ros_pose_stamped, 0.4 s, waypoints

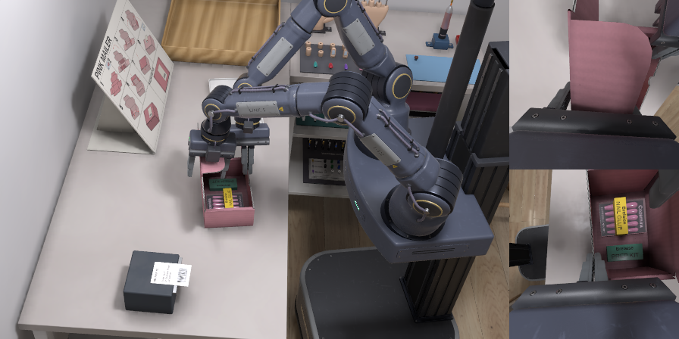R 456 -64 56, 2 42 -91, 100 -4 0, 2. L 572 0 122, 14 0 -99, -99 3 -14, 72. Base. Camera 705 1253 1393, -14 -69 -71, -99 15 5
right_pose: {position: {x: 0.4556, y: -0.0643, z: 0.0565}, orientation: {x: -0.702, y: -0.679, z: -0.155, w: 0.148}}
right_gripper: {position: 0.0024}
left_pose: {position: {x: 0.5719, y: -0.0001, z: 0.1219}, orientation: {x: -0.694, y: 0.717, z: -0.048, w: 0.049}}
left_gripper: {position: 0.0724}
base: {forward: 0.0000, left: 0.0000, turn_left: 0.000}

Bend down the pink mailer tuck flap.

right_pose: {position: {x: 0.4546, y: -0.0635, z: 0.0528}, orientation: {x: -0.702, y: -0.679, z: -0.155, w: 0.150}}
right_gripper: {position: 0.0264}
left_pose: {position: {x: 0.5914, y: -0.0015, z: 0.1145}, orientation: {x: -0.680, y: 0.702, z: -0.151, w: 0.146}}
left_gripper: {position: 0.0754}
base: {forward: 0.0000, left: 0.0001, turn_left: 0.000}
